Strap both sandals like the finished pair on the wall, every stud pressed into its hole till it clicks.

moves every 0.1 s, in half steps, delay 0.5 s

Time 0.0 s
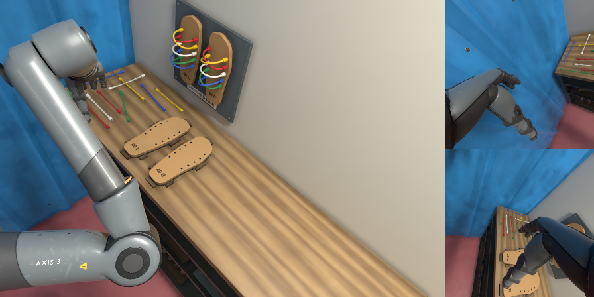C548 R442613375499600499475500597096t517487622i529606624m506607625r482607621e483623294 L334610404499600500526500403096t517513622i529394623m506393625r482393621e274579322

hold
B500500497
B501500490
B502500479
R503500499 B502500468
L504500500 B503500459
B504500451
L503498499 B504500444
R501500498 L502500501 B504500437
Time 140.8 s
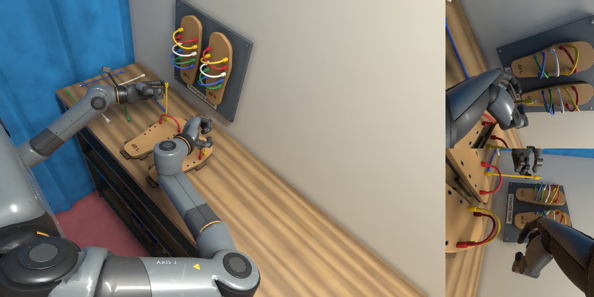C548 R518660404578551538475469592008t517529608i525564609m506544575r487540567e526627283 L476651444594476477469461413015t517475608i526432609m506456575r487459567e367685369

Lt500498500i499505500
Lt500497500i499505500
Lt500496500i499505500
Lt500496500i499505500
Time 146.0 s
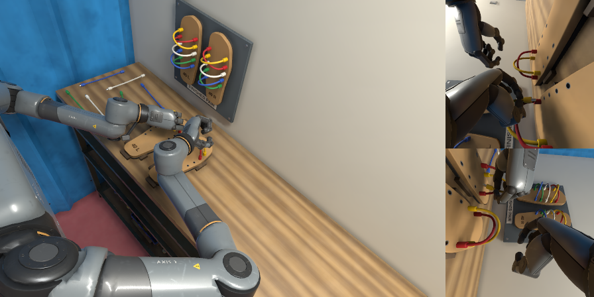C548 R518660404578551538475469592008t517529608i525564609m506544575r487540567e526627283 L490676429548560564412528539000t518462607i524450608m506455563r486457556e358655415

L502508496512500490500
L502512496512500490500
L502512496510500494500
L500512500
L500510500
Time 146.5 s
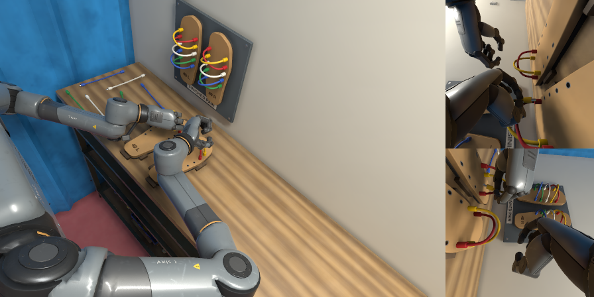C548 R518660404578551538475469592008t517529608i525564609m506544575r487540567e526627283 L491676429550558565413529541000t518462607i524450609m506455563r486457556e358657412

L500510500
L500510500
L500508500
L500506500
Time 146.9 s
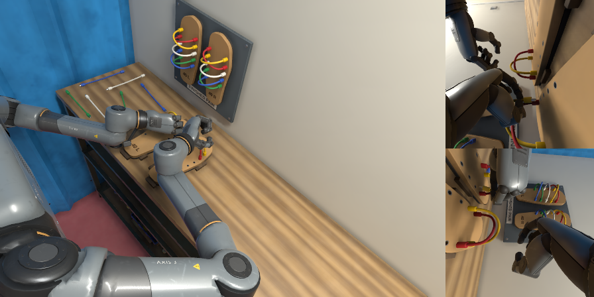C548 R518660404578551538475469592008t517529608i525564609m506544575r487540567e526627283 L491678428553550569415530543000t518462607i524450609m506455563r486457556e357664406

L500506500
L497506496497500501500
L492508494495500504500
L490510493495500504500
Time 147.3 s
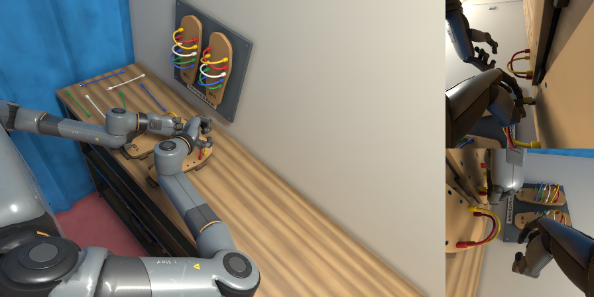C548 R518660404578551538475469592008t517529608i525564609m506544575r487540567e526627283 L491680428553550569415530543000t518462607i524450608m506455563r486457556e358665405

L490512493494500503500
L494510494
L496510498498500504500
hold
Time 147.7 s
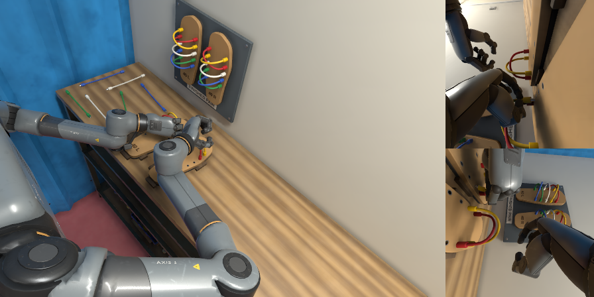C548 R518660404578551538475469592008t517529608i525564609m506544575r487540567e526627283 L491681428552551569415531543000t518462607i524450608m506455563r486457556e357665405

hold
L496514500
L495518502
L496522503
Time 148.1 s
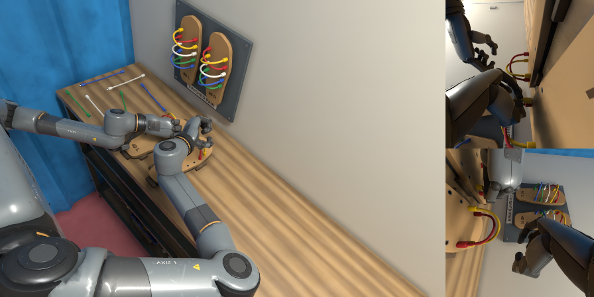C548 R518660404578551538475469592008t517529608i525564609m506544575r487540567e526627283 L490681426552553567414530542000t518462607i524450609m506455563r486457556e356663406

L497522501
hold
hold
hold
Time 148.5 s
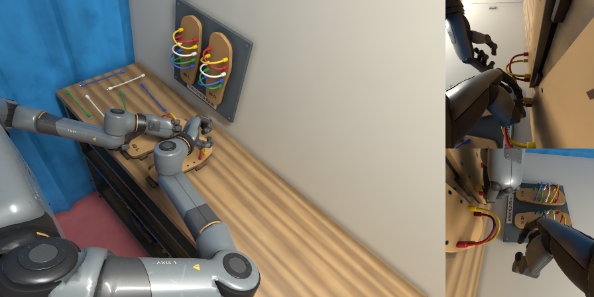C548 R518660404578551538475469592008t517529608i525564609m506544575r487540567e526627283 L490682426551554567414530542000t518462607i524450609m506455563r486457556e356664406

R512500490 L496510498t504476484i498522480m500500501r500500501
R525500475 L496502498t501488493i499510491m500501505r500501505
R540500458501502498500 L496500498t500503499i501493499m500502508
R549500449e503478438 Lt499509501i501487501m500500506r500503507
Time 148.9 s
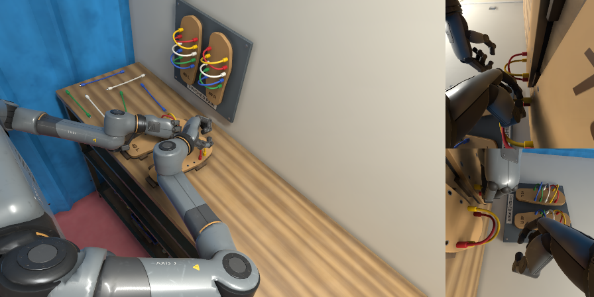C548 R517660404578551538475469592008t517529608i525564609m506544575r487540567e526627283 L490683426552553567414530542000t518462607i524450609m506455563r486457556e356664405

R546500456 Lt499510501i501486501m500499506r500502507
R536500471 Lt500509502i501490501m500499505r500501505
R518502487 L498500495t500503500i500497500
L492496489t501500500i500501500
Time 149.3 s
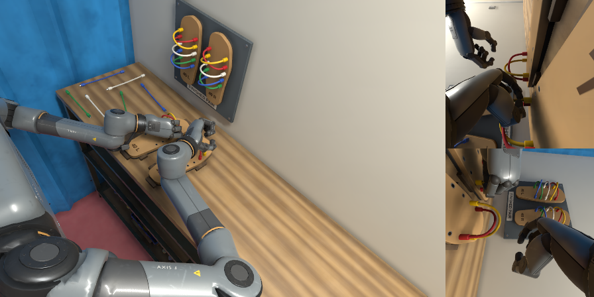C548 R523660399578550537476469592008t517529608i525564609m506544575r487540567e527626277 L489682427551554567414530542000t518462606i524448608m506457568r487458560e356663406

L481488476t500498500
L476476469499494497500
L483454480494482494500
L496434500488468493500e522512501
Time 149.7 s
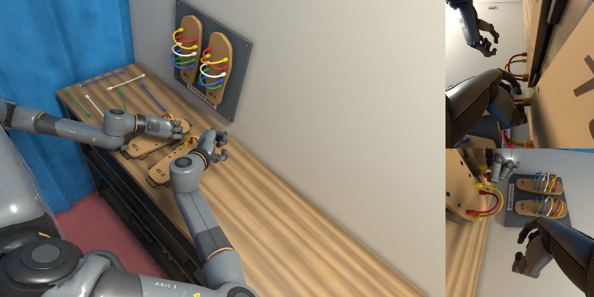C548 R530660392578550537476469592008t517529608i525564609m506544575r487540567e527623268 L489683426551554567414529542011t517473608i526434609m506456575r487460566e356663406

R502500501 L498426529474456493500e545516508
L493428548461446493500
L469454554447446497500
L445484552439448500500
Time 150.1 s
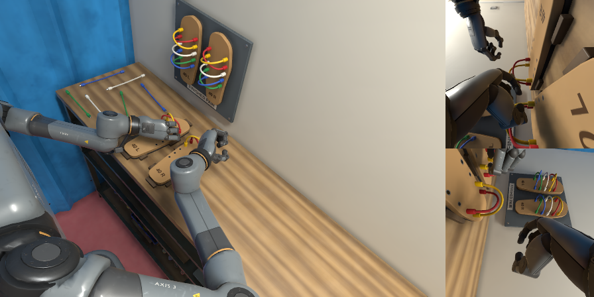C548 R530660392578550537476469592008t517529608i525564609m506544575r487540567e527623268 L485677421548555569412532536008t517471608i526436609m506456575r487460567e353664403

L422512549433452498500
L406532545431456498500
L393546541432458496500
L384550536433460494500
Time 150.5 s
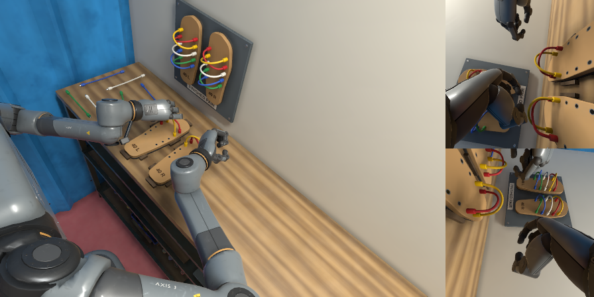C548 R531660392578550537476469592008t517529608i525564609m506544575r487540567e527623268 L481664430525573564409540491008t517471608i525436609m506456575r487460567e363668404

L376548529438460492500
L373544526444460491500
L375538522453460491500
L385534516461464493500
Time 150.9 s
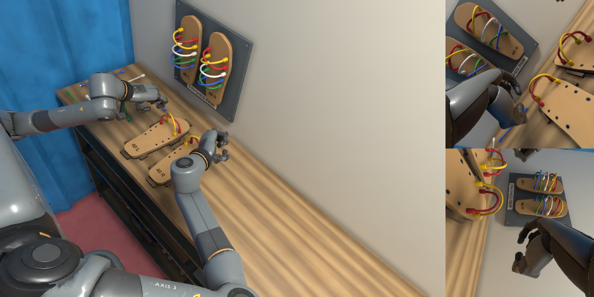C548 R530660392578550537476469592008t517529608i525564609m506544575r487540567e527623268 L461670438512596525421524444008t517471608i525436609m506456575r487460567e358672397

L413536511472474494500
L446540508483482498500
L476536503493490501500
L493526501
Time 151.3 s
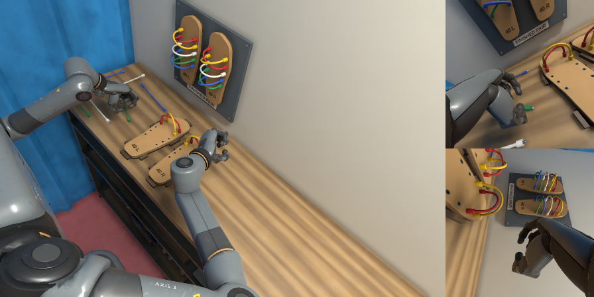C548 R530660392578550537476469592008t517529608i525564609m506544575r487540567e527623268 L434680443518597487442500418008t517471608i525436609m506456575r487460567e347675381

hold
L500504500
hold
hold
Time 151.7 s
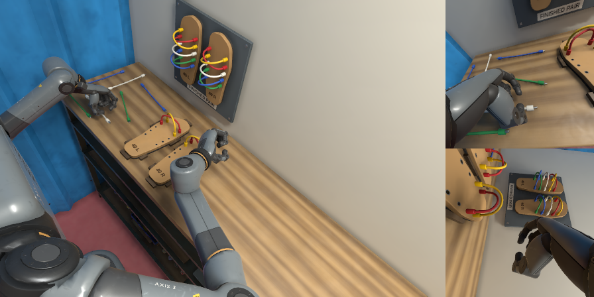C548 R530660392578550537476469592008t517529608i525564609m506544575r487540567e527623268 L421688444524594475455488412008t517471608i525436609m506456575r487460567e343676372

hold
L500502496
L497504492
L496504491
L497506492
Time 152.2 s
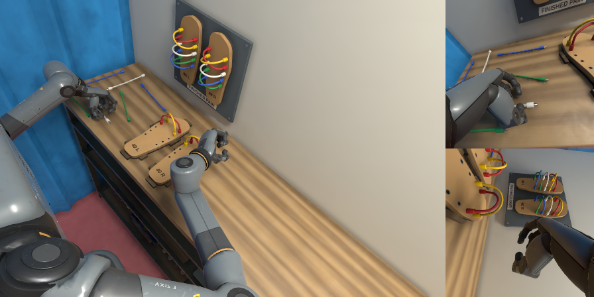C548 R530660392578550537476469592008t517529608i525564609m506544575r487540567e527623268 L421690444524594475455488412008t517471608i525436609m506456575r487460567e343676371

L499510497
L500512500
L500512500
L500510500
L500510500
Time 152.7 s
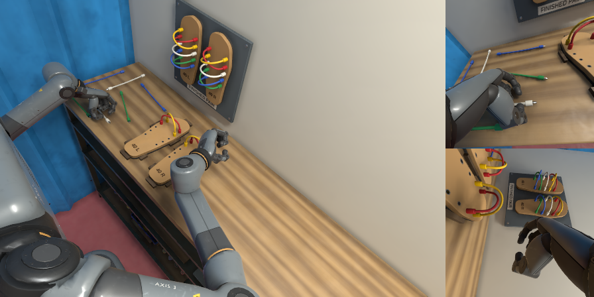C548 R530660392578550537476469592008t517529608i525564609m506544575r487540567e527623268 L420690443524594475455488412008t517471608i525436609m506456575r487460567e342676369

L500512500
L500500500
hold
hold
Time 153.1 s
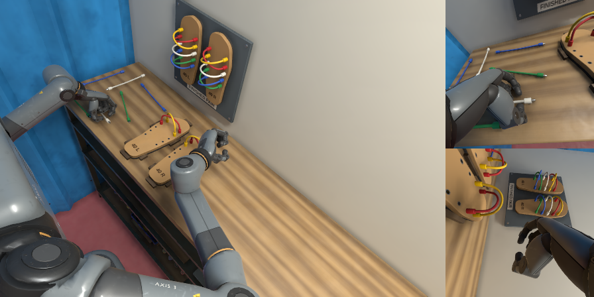C548 R530660392578550537476469592008t517529608i525564609m506544575r487540567e527623268 L420693442524594475455488412008t517471608i525436609m506456575r487460567e342676368

hold
hold
hold
Lt500502500
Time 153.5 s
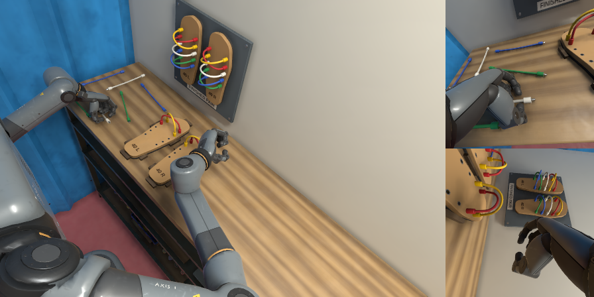C548 R530660392578550537476469592008t517529608i525564609m506544575r487540567e527623268 L420694442524594476455488412008t517471608i525436609m506456575r487460567e342676367

L498502499t500497500i499505500
L498504499
hold
Lt500497500i499504501
Li499504501
Lt500497500i499504501
Lt500496500i499505500
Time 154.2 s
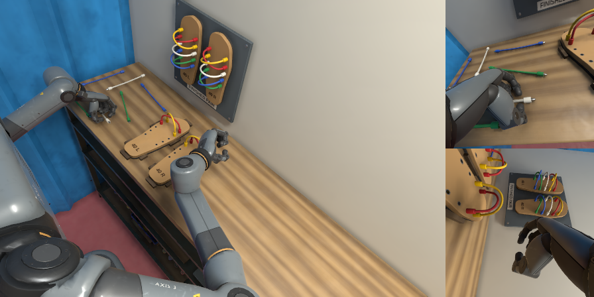C548 R530660392578550537476469592008t517529608i525564609m506544575r487540567e527623268 L420694442524594476455488412005t517469608i525440609m506456575r487460567e342676367

Lt500496500i500505500
Lt500496500i500505499
Lt500495500i500506499
Lt501494497i500506496m500500499
